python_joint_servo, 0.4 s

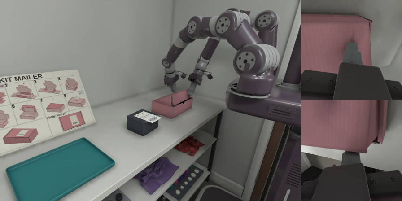R joints 5 11 58 90 57 31 -55, 403 -122 115, 9 43 -90, -2 -90 -43, 0. L joints -23 46 32 58 38 40 -13, 513 -103 116, 0 -44 -90, -14 -89 43, 0. Torso joints 730. Base. Camera -2 849 423, 56 -76 -34, -80 -60 4
right.servo_j([0.090, 0.190, 1.006, 1.569, 1.003, 0.547, -0.967])
right.gripper.move(0.000)
left.servo_j([-0.407, 0.795, 0.555, 1.010, 0.667, 0.703, -0.232])
left.gripper.move(0.000)
torso.move(0.730)
base.move(0.000, 0.000, 0.000)

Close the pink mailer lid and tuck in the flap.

right.servo_j([0.092, 0.150, 1.059, 1.584, 1.056, 0.523, -1.024])
left.servo_j([-0.410, 0.808, 0.578, 1.008, 0.694, 0.678, -0.270])
